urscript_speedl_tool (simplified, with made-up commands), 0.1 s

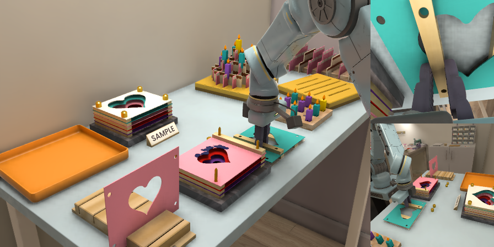R 167 438 826, 0 100 0, 66 0 75, 14. Base. Camera 1264, -1 42 91, 100 2 0

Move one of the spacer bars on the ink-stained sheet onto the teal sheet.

speedl(in_tool([0.000, 0.000, 0.000, 0.00, 0.00, 0.00]), a=5)
rq_move(240)
set_base([0.000, 0.000, 0.00])
